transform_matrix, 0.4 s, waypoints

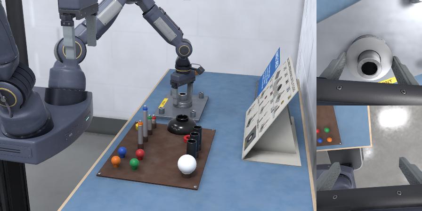R 367 -374 1228, 0 0 -100, 0 -100 0, 110. L 452 452 803, 0 0 -100, -49 -87 0, 82. Base. Camera 774 -1292 1482, -22 90 -37, 97 24 1
right matrix: 1.000 0.000 -0.003 0.367 0.000 -1.000 -0.001 -0.374 -0.003 0.001 -1.000 1.228; gripper: 0.110
left matrix: 0.871 -0.491 0.003 0.452 -0.491 -0.871 0.002 0.452 0.001 -0.003 -1.000 0.803; gripper: 0.082
base: 0.000 0.000 0.000

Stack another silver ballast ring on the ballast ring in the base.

right matrix: 1.000 0.000 -0.002 0.366 0.000 -1.000 0.000 -0.375 -0.002 0.000 -1.000 1.229
left matrix: 0.871 -0.491 0.002 0.452 -0.491 -0.871 0.003 0.451 0.000 -0.003 -1.000 0.799; gripper: 0.106
